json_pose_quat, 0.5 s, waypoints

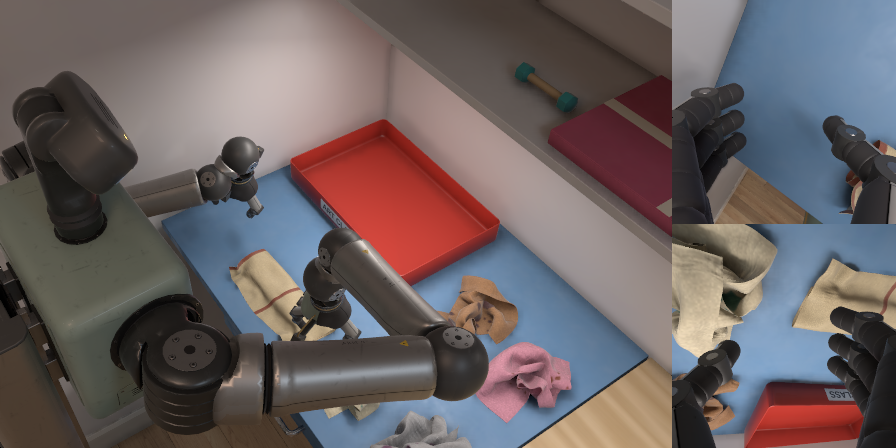R 425 -43 124, 17 22 -96, -36 92 14, 73, tips 0 -46 145, 23 45 147, 0 45 147, -23 45 147. L 473 385 90, 8 37 -93, 38 -87 -31, 65, tips 0 42 145, 23 -40 147, 0 -41 147, -23 -40 147. Base. Camera -92 -763 1349, 41 55 -73, 81 -59 1
{"right": {"position": [0.425, -0.043, 0.124], "rotation": [0.104, -0.177, 0.974, 0.092], "gripper": 0.073, "thumb": [0.000, -0.046, 0.145], "index": [0.023, 0.045, 0.147], "middle": [0.000, 0.045, 0.147], "ring": [-0.023, 0.045, 0.147]}, "left": {"position": [0.473, 0.385, 0.090], "rotation": [0.178, -0.964, -0.185, -0.076], "gripper": 0.065, "thumb": [0.000, 0.042, 0.145], "index": [0.023, -0.040, 0.147], "middle": [0.000, -0.041, 0.147], "ring": [-0.023, -0.040, 0.147]}, "base": [0.000, 0.000, 0.000]}

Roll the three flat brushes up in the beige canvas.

{"right": {"position": [0.439, 0.004, 0.103], "rotation": [0.073, -0.440, 0.894, 0.041], "gripper": 0.076, "thumb": [0.000, -0.048, 0.145], "ring": [-0.023, 0.046, 0.147]}, "left": {"position": [0.463, 0.337, 0.074], "rotation": [0.027, -0.906, -0.416, -0.077], "gripper": 0.066, "thumb": [0.000, 0.043, 0.145]}}
